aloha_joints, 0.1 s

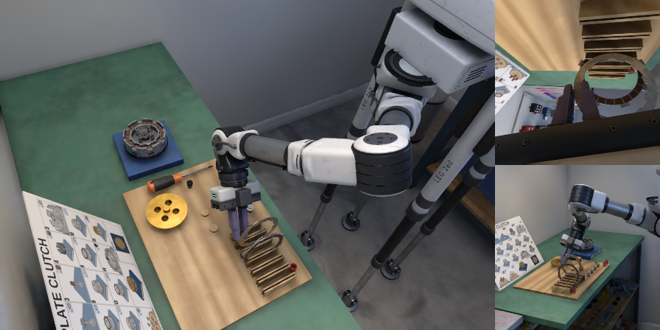R joints -40 113 113 121 102 98 6, 685 47 121, 19 66 -73, -97 0 -26, 12. Torso joints 673. Base. Camera 932 410 933, -35 -52 -78, -87 49 7
[-0.696, 1.967, 1.968, 2.107, 1.782, 1.705, 0.108, 0.11, 0.673, 0.000, 0.000, 0.000]

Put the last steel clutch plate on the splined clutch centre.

[-0.703, 1.963, 1.866, 2.082, 1.721, 1.682, 0.086, 0.00, 0.673, 0.000, 0.000, 0.000]
